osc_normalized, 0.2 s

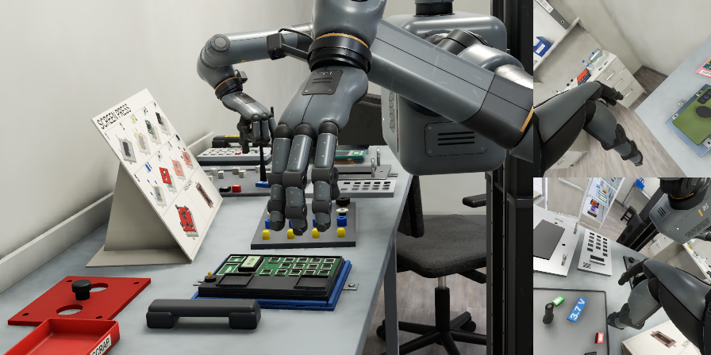R 377 -416 108, 0 -1 -100, -77 64 0, 38, tips 17 9 124, 27 84 125, 6 44 75, -13 40 66. L 283 597 249, -1 2 -100, -39 -92 -1, 96, tips 17 13 122, 29 -106 123, 6 -107 125, -18 -107 121. Base. Camera 297 1381 460, 4 -97 -23, -100 -2 -6

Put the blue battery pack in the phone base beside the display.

[0.002, -0.173, -0.112, 0.008, -0.004, -0.022, 0.20, 0.000, 0.000, 0.000, 0.000, 0.000, 0.000, 0.000, 0.000, 0.000, 0.000, 0.000, 0.000, 0.000, 0.000, 0.000, 0.000, 0.000, 0.000, -1.00, 0.000, 0.000, 0.000, 0.000, 0.000, 0.000, 0.000, 0.000, 0.000, 0.000, 0.000, 0.000, 0.000, 0.000, 0.000]
